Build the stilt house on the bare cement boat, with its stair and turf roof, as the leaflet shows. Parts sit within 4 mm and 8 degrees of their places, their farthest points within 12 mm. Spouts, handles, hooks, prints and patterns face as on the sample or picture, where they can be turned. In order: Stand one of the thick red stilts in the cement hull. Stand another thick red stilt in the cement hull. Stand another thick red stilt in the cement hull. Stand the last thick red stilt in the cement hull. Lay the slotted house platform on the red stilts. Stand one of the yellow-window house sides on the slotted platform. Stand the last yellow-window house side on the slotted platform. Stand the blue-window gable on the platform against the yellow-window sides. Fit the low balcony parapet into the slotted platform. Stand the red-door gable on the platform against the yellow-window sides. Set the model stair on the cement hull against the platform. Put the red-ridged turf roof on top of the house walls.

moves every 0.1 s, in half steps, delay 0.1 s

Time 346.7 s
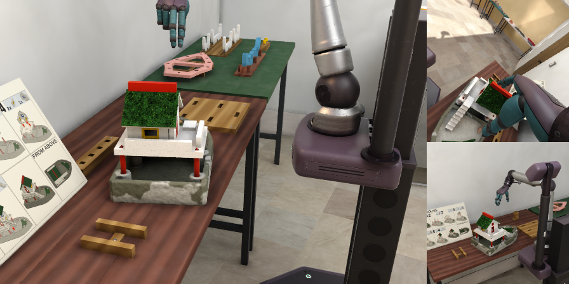C525 R480565548499600496495496400096t515488623i524606624m507606625r490540566l478539559e565517569

done
